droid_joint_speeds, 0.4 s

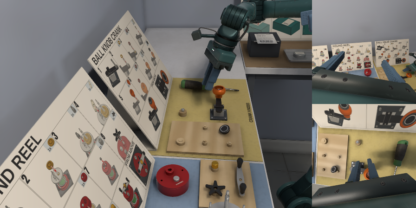R joints 70 57 -65 115 -113 90 57, 480 -253 92, 34 -1 -94, -6 -100 -1, 22. L joints 70 47 -25 124 -119 76 17, 497 167 409, 85 -47 -24, -52 -82 -24, 110. Torso joints 365. Camera 800 538 546, -16 -84 -52, -97 22 -5

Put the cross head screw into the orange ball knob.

[0.00, -0.37, -0.08, -0.65, -0.15, -0.17, -0.29, 0.80, 0.00, 0.00, 0.00, 0.00, 0.00, 0.00, 0.00, 0.00, 0.000]
